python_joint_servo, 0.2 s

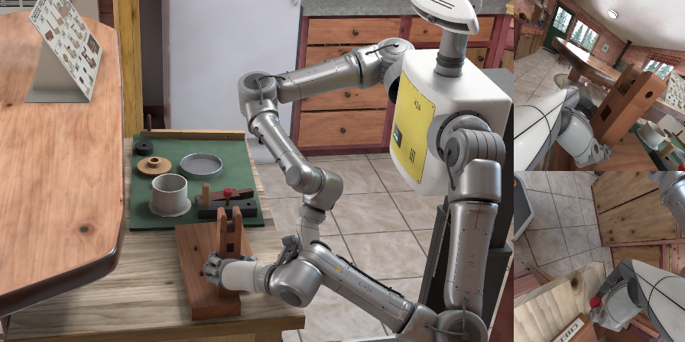R joints 81 14 -85 102 -133 66 172, 459 154 64, 64 -19 -74, -21 89 -41, 8, tips 16 34 134, 17 67 135, 7 49 67, -11 47 60. L joints 9 41 -13 119 67 -43 54, 597 190 139, 4 -91 -42, -100 -4 -1, 42, tips 14 -22 134, 27 -79 135, 8 -80 135, -11 -80 131. Torso joints 798. Base. Camera 812 1472 1163, -18 -84 -52, -98 18 5
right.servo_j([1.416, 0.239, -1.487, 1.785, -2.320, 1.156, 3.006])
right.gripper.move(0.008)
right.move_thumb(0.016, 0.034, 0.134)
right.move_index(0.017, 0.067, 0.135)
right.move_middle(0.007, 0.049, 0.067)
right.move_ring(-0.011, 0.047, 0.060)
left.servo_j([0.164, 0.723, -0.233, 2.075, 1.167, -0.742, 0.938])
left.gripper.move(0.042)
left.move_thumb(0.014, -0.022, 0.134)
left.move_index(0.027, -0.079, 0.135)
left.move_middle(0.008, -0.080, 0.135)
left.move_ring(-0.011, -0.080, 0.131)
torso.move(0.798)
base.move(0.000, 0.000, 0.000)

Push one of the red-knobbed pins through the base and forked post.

right.servo_j([1.204, 0.208, -1.361, 1.783, -2.555, 1.248, 3.021])
right.gripper.move(0.000)
right.move_thumb(0.019, 0.067, 0.120)
right.move_index(0.023, 0.035, 0.120)
right.move_middle(0.007, 0.048, 0.068)
left.servo_j([0.161, 0.719, -0.242, 2.064, 1.168, -0.742, 0.927])
left.gripper.move(0.027)
left.move_thumb(0.017, -0.056, 0.124)
left.move_index(0.024, -0.060, 0.130)
left.move_middle(0.007, -0.068, 0.133)
left.move_ring(-0.011, -0.074, 0.130)
